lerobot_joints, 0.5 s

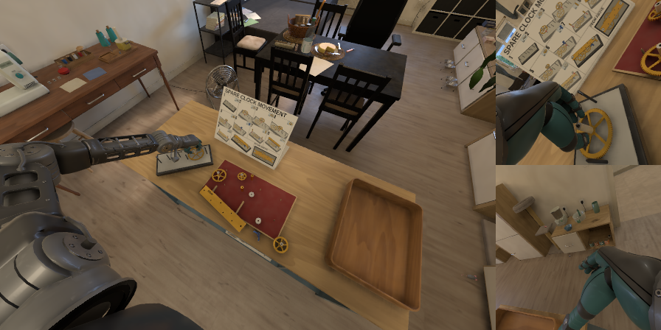R joints -56 10 68 144 54 -58 86, 255 -553 293, 78 25 -57, 9 -95 -29, 96, tips 15 -12 123, 21 106 124, 4 106 125, -13 107 122. L joints 5 83 -39 89 67 -15 -2, 476 587 68, 10 23 -97, -97 25 -4, 28, tips 15 -25 124, 24 -68 126, 6 -68 125, -10 -41 64. Torso joints 418. Base. Head 36 59. Camera 215 40 787, 42 31 -85, 59 -81 0
{"right_j1.pos": -55.8, "right_j2.pos": 10.5, "right_j3.pos": 68.3, "right_j4.pos": 143.8, "right_j5.pos": 54.3, "right_j6.pos": -57.9, "right_j7.pos": 86.3, "right_grip.pos": 100, "right_thumb_x.pos": 14.9, "right_thumb_y.pos": -12.0, "right_thumb_z.pos": 123.1, "right_index_x.pos": 21.1, "right_index_y.pos": 105.6, "right_index_z.pos": 124.2, "right_middle_x.pos": 3.9, "right_middle_y.pos": 106.3, "right_middle_z.pos": 125.3, "right_ring_x.pos": -12.6, "right_ring_y.pos": 106.7, "right_ring_z.pos": 121.6, "left_j1.pos": 4.6, "left_j2.pos": 83.3, "left_j3.pos": -38.8, "left_j4.pos": 88.5, "left_j5.pos": 66.7, "left_j6.pos": -14.8, "left_j7.pos": -1.6, "left_grip.pos": 29, "left_thumb_x.pos": 15.1, "left_thumb_y.pos": -25.1, "left_thumb_z.pos": 124.4, "left_index_x.pos": 24.2, "left_index_y.pos": -68.3, "left_index_z.pos": 125.5, "left_middle_x.pos": 6.1, "left_middle_y.pos": -68.0, "left_middle_z.pos": 125.4, "left_ring_x.pos": -10.1, "left_ring_y.pos": -40.9, "left_ring_z.pos": 64.0, "t1.pos": 417.8, "forward.pos": 0.0, "left.pos": 0.0, "turn_left.pos": 0.0, "pan.pos": 36.0, "tilt.pos": 58.7}

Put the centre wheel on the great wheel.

{"right_j1.pos": -55.8, "right_j2.pos": 10.5, "right_j3.pos": 68.3, "right_j4.pos": 143.8, "right_j5.pos": 54.3, "right_j6.pos": -57.9, "right_j7.pos": 86.3, "right_grip.pos": 100, "right_thumb_x.pos": 14.9, "right_thumb_y.pos": -12.0, "right_thumb_z.pos": 123.1, "right_index_x.pos": 21.1, "right_index_y.pos": 105.6, "right_index_z.pos": 124.3, "right_middle_x.pos": 3.9, "right_middle_y.pos": 106.3, "right_middle_z.pos": 125.3, "right_ring_x.pos": -12.6, "right_ring_y.pos": 106.7, "right_ring_z.pos": 121.6, "left_j1.pos": 4.3, "left_j2.pos": 86.9, "left_j3.pos": -38.5, "left_j4.pos": 91.6, "left_j5.pos": 68.7, "left_j6.pos": -15.1, "left_j7.pos": -1.1, "left_grip.pos": 29, "left_thumb_x.pos": 15.0, "left_thumb_y.pos": -25.8, "left_thumb_z.pos": 124.4, "left_index_x.pos": 24.2, "left_index_y.pos": -68.4, "left_index_z.pos": 125.5, "left_middle_x.pos": 6.1, "left_middle_y.pos": -68.5, "left_middle_z.pos": 125.5, "left_ring_x.pos": -10.2, "left_ring_y.pos": -40.8, "left_ring_z.pos": 65.7, "t1.pos": 417.8, "forward.pos": 0.0, "left.pos": 0.0, "turn_left.pos": 0.0, "pan.pos": 36.0, "tilt.pos": 58.7}
